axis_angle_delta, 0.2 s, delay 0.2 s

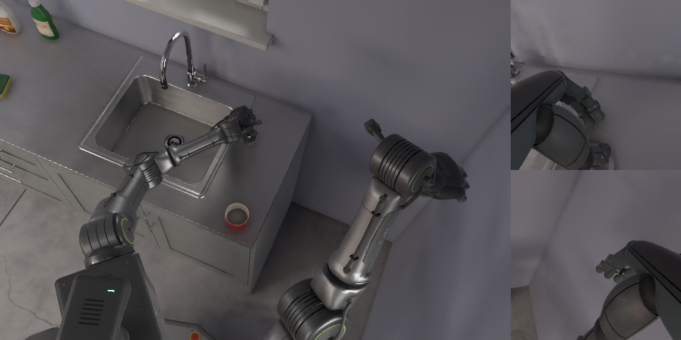R 701 23 1713, 0 0 -100, 100 0 0, 114, tips 18 -13 147, 25 124 148, 5 125 149, -15 125 145, -33 123 122. L 657 713 938, 43 -7 -90, -15 -99 0, 34, tips 17 -31 148, 28 -82 149, 8 -82 149, -12 -48 79, -26 -47 71. Camera 237 -224 2580, 19 41 -89, 93 -37 3

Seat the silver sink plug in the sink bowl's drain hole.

right position: 0.1 0.1 0.0
left position: -0.9 -1.0 0.0; gripper: 3.5; thumb: 0.1 0.1 0.0; index: 0.0 0.0 0.1; middle: 0.0 0.0 0.0; ring: 0.1 0.0 0.0; little: 0.1 0.0 0.0
